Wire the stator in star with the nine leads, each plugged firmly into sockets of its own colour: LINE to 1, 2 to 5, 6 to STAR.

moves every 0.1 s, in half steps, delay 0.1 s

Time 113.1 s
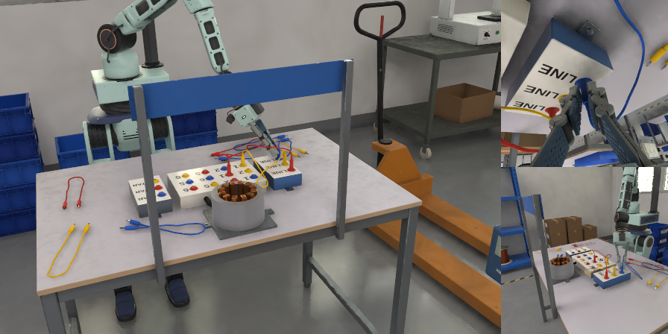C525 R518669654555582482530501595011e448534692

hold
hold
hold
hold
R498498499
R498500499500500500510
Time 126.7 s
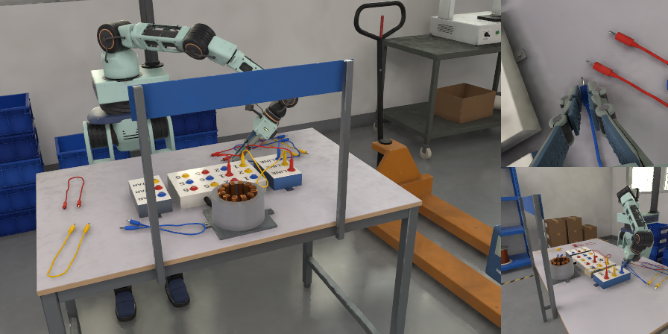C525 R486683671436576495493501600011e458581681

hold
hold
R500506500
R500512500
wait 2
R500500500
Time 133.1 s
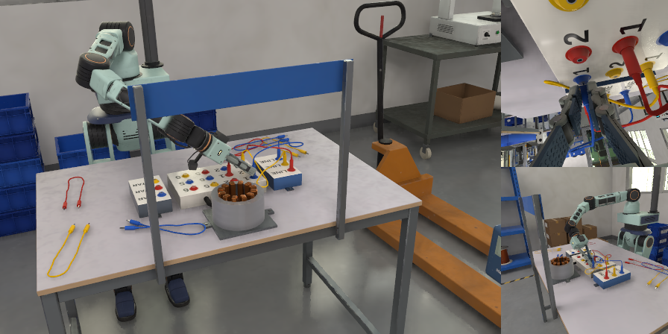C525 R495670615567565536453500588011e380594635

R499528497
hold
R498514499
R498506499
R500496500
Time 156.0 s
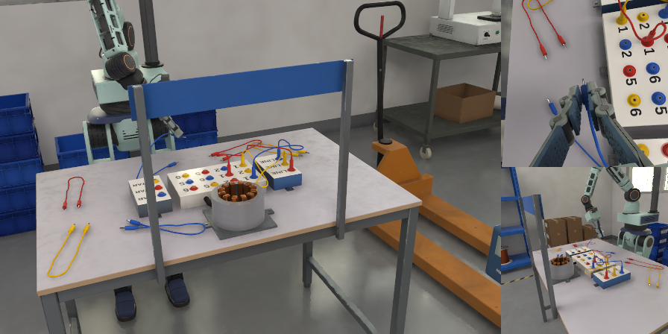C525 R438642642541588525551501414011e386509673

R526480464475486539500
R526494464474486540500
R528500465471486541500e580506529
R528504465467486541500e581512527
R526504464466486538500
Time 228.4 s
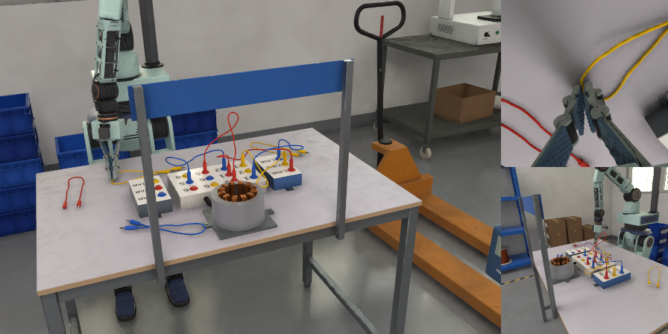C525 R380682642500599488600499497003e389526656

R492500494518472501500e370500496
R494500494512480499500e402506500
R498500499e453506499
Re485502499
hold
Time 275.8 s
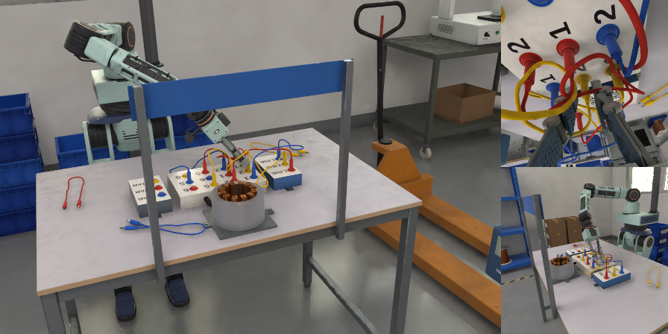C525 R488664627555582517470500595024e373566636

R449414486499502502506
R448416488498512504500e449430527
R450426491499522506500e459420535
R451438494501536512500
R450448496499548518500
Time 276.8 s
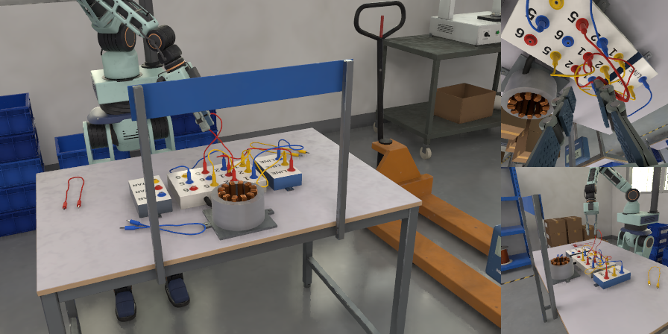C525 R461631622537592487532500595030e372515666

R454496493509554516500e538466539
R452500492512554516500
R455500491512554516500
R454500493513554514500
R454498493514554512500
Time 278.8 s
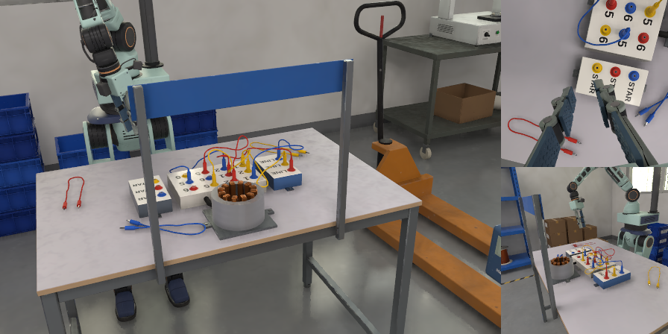C525 R406630613521596518566499425030e364514669

R448502495510552485500
R446502494506552485500
R445502493504554484500
R446510496505554482500
R447520497502554483500
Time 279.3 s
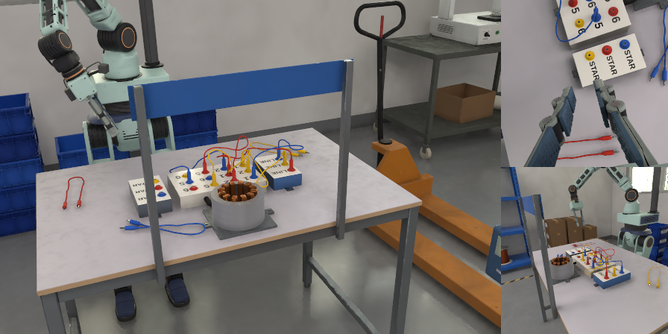C525 R391631611543590508520499402030e351513674

R448532495501552482500e440510522
R447542497500554484500e431518522
R447550497498554483500e430524524
R448552499495554484500e423530529
R448552499492554485500e411540539
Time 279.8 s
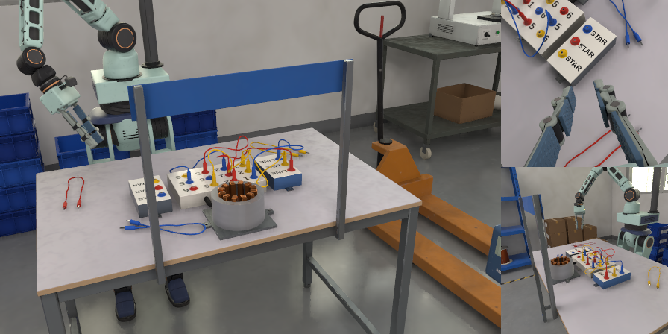C525 R376642610556581482469500405030e333519681

R449550498490554485500
R451552499490554485500
R453550499489552487500
R459546501490548490500
R463540501489542492500
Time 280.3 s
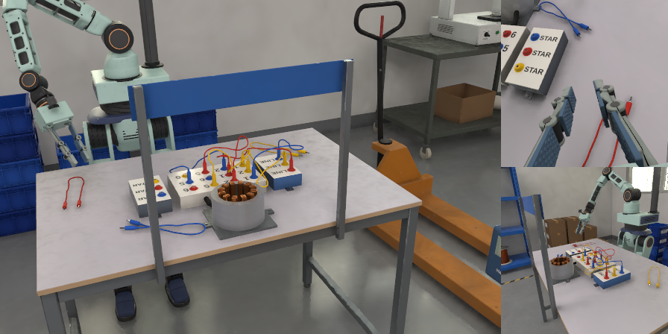C525 R363656610548570448427500432030e300545702

R462536498488542493500e419694629
R460538494486544492500e458694616
R460542494485546494500
R466548495487540495500e511672585
R477548497490530497500e526636557
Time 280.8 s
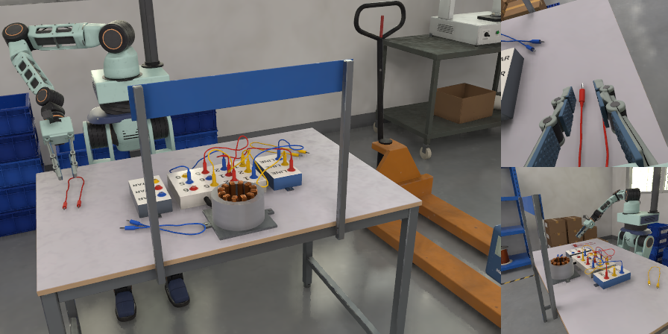C525 R352667610526560424406500467030e290596732

R488542498494520499500e524594536
R496528500e516550517
R499514502e504514505
Re501504503
hold
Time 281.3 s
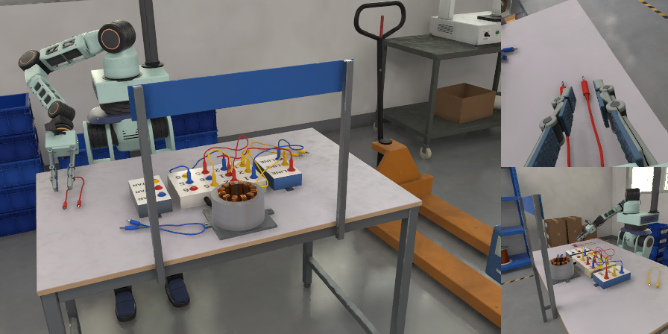C525 R350675609517556419402499478030e293610737

hold
R502506492501500498494
R504512484
R508520472502500501500
R511524467502498501500
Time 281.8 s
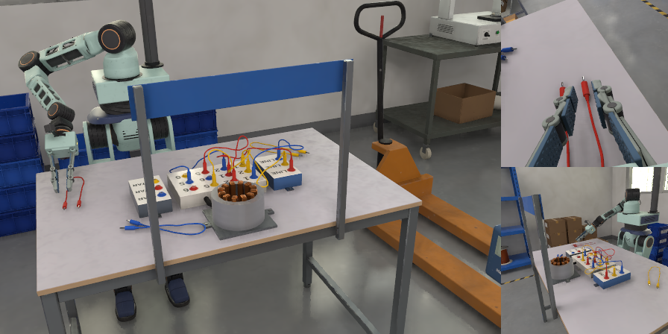C525 R350677607518557420402500478024e294612733

R510526469
R506524476
R503522486
R501518494502500501500e499500486
R500514500e496490486
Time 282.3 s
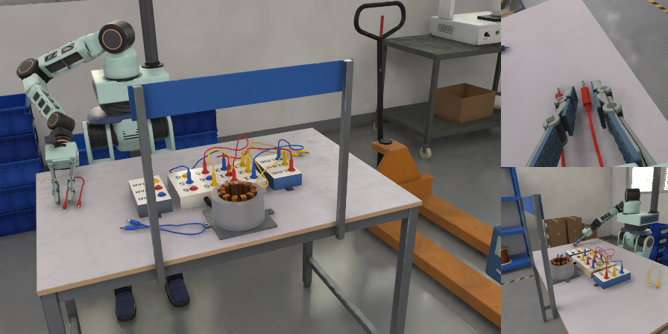C525 R352683601518558420403500477024e294615726

R500510500e498494492
Re499498497
hold
hold
R500506500500500500490
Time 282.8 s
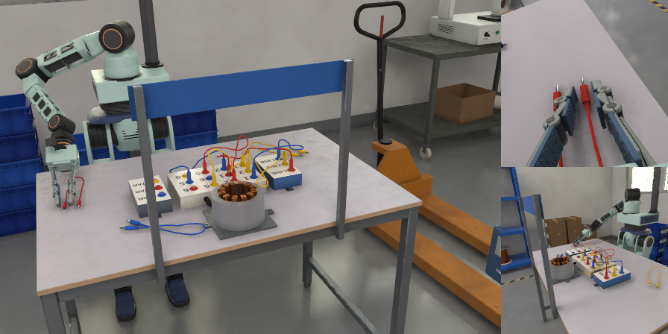C525 R352684601518558420403500477024e294615725

R500506500500500500490
R500506500502500501490
R498506499502500501484
hold
R497504501
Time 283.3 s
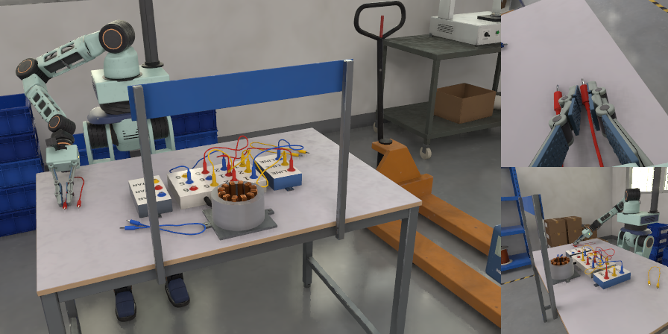C525 R353684600519557420403500477011e294615726

hold
hold
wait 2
R497492501
R499478502
R509450500506494501500
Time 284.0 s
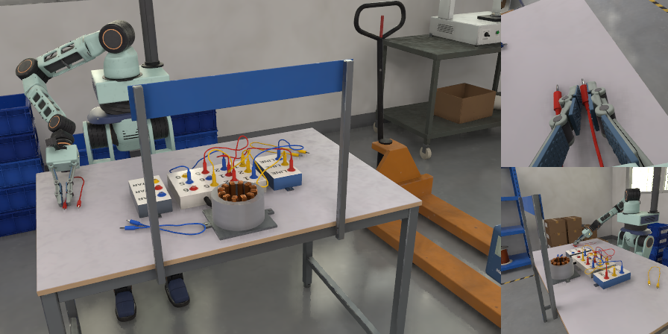C525 R352683601518558420403500477011e294613725

R517432502511486501500
R526430503516478504500e477344429
R533434502519474508500e496322414
R536436501520472509500e521304407
R535446503519474508500
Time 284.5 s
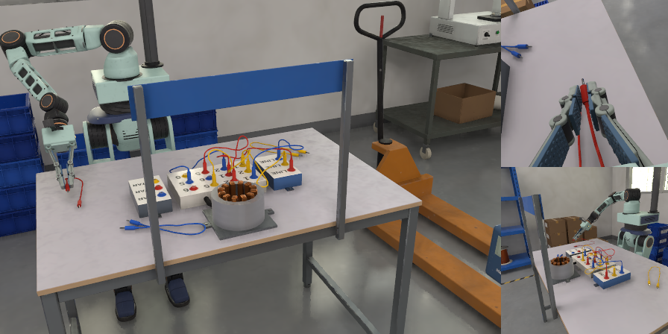C525 R358666601528568432408499461011e291570706

R529456502517478507500
R526458503514480508500
R526458503514480508500
R527456501515478510500
R529450497514478512500e694356430
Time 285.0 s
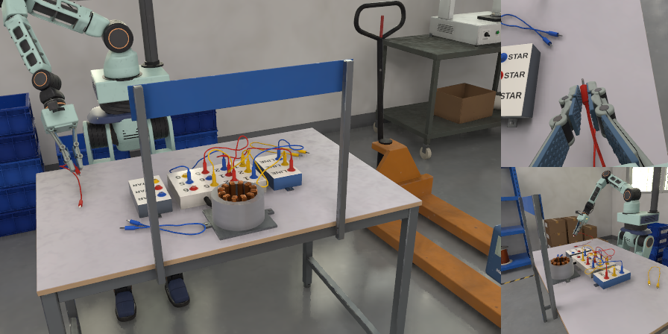C525 R366653602536579450418500442011e320526684

R531446494514478512500e672400459
R536450501515474515500e642436477
R546456502519464519500e627456480
R557466504521458525500e621474477
R559484504521458529500e608490472
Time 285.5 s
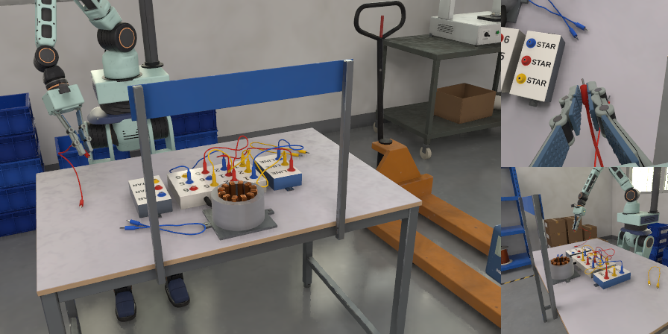C525 R377639601534590473437500422011e360509677

R561496505518456530500
R562502504515456531500
R563502505512456532500
R562500506510456533500
R564500507507456533500
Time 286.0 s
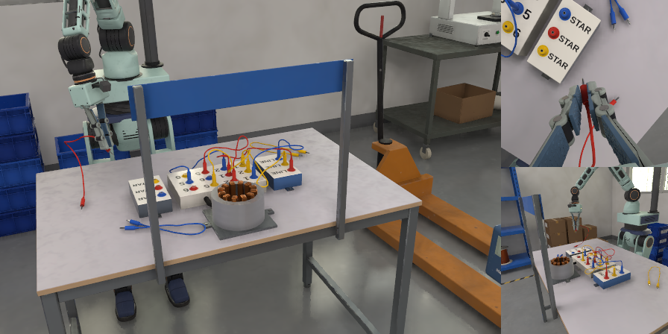C525 R394638603512599497474500404011e383510670

R564502507505458532500
R563502509501458532500
R562502511498456533500
R564502512495456534500
R562502511494458533500
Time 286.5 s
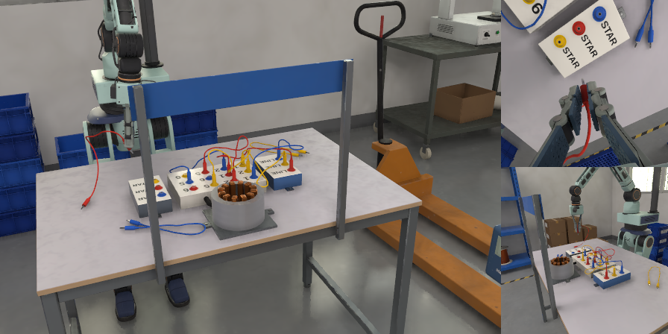C525 R409638605484599498510500401011e400513671

R561506513492458532500
R560514512488458530500
R557526512487458529500e570524526
R551538511486462526500
R542542511487468520500
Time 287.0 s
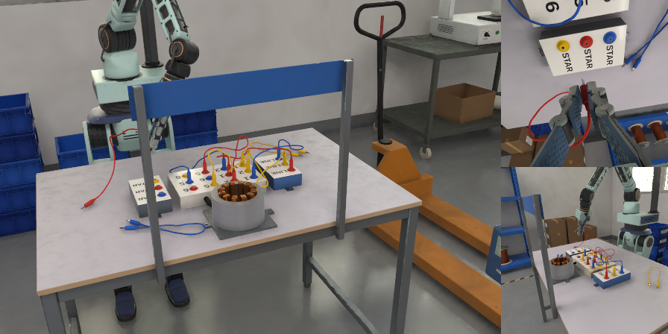C525 R428642608458587475552501415011e424521678

R526534507492480511500
R512520504495490504500
hold
R500502500
hold
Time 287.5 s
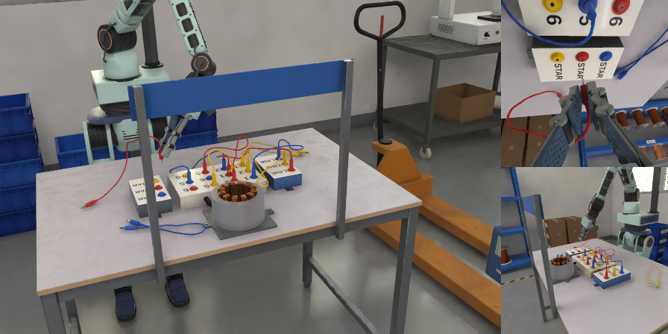C525 R433648609455582464563501422011e431524680

hold
hold
hold
hold
hold
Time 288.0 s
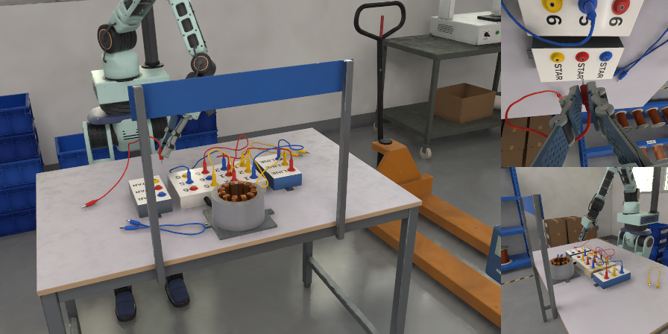C525 R433648609455582464563501422011e431524680

hold
R496514495498500499500
R491528491
R488540489
R487546486
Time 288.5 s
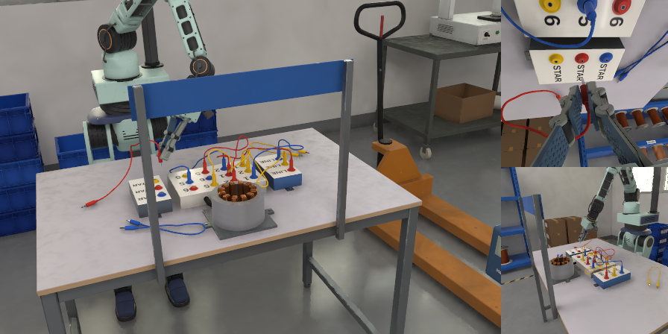C525 R432652608455582464563500422011e433527678

R487548486
R489542487
R492530494
R496520498498500499500
R500514500
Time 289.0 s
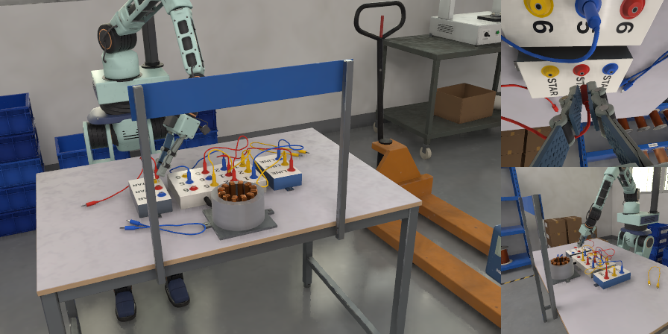C525 R429663605455582464563500422011e436534675

R502512501
R502510501
R500508500
hold
R500502500
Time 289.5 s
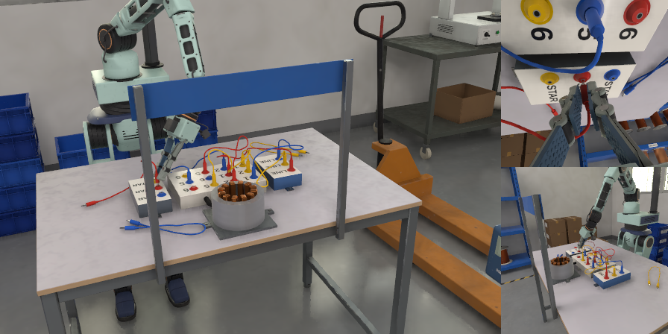C525 R429666605455582463563499422011e438536674

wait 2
R500508500
R500516500
R502522501
R501522503
R501524503
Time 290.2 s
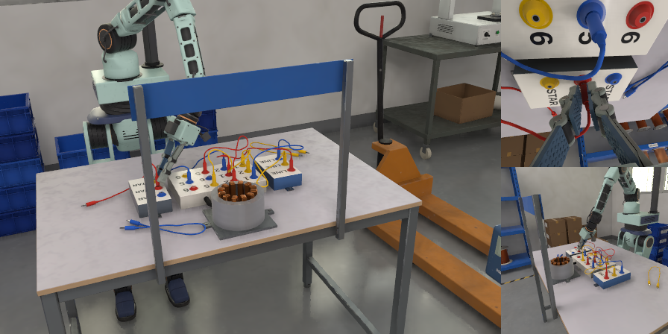C525 R429668605455581463563499422011e439539674

R501524503
R501520503
R501514503
R499506502e486494488
R499496502
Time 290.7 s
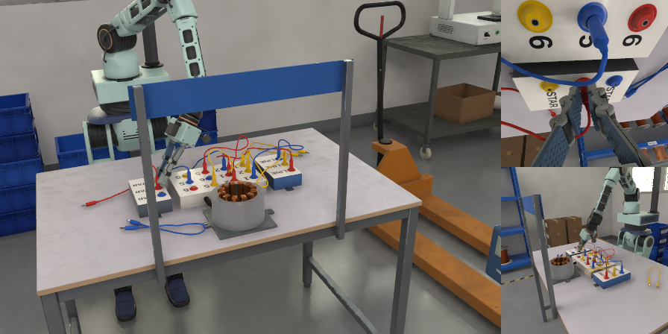C525 R429669605455581462563499422011e439539674

R499494502
hold
hold
R500498500
R500500500500500500510
